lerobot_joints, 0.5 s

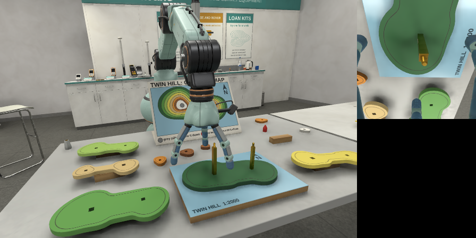R joints 5 60 58 0 57 24, 660 -56 896, 1 0 -100, 87 -49 1, 142, tips 0 -81 147, 69 40 147, -70 40 147. Torso joints 322. Base. Camera 1064 -228 1128, -93 25 -28, 28 96 -5
{"j1.pos": 4.8, "j2.pos": 60.1, "j3.pos": 58.4, "j4.pos": 0.4, "j5.pos": 57.1, "j6.pos": 24.3, "grip.pos": 100, "thumb_x.pos": 0.0, "thumb_y.pos": -81.0, "thumb_z.pos": 146.6, "index_x.pos": 69.4, "index_y.pos": 40.2, "index_z.pos": 147.1, "middle_x.pos": -69.8, "middle_y.pos": 40.4, "middle_z.pos": 146.9, "t1.pos": 322.0, "forward.pos": 0.0, "left.pos": 0.0, "turn_left.pos": 0.0}

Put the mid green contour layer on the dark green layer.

{"j1.pos": 6.6, "j2.pos": 58.3, "j3.pos": 53.7, "j4.pos": 0.7, "j5.pos": 63.9, "j6.pos": -22.7, "grip.pos": 100, "thumb_x.pos": 0.0, "thumb_y.pos": -81.5, "thumb_z.pos": 146.5, "index_x.pos": 69.4, "index_y.pos": 39.9, "index_z.pos": 147.1, "middle_x.pos": -69.8, "middle_y.pos": 40.1, "middle_z.pos": 147.0, "t1.pos": 322.0, "forward.pos": 0.0, "left.pos": 0.0, "turn_left.pos": 0.0}
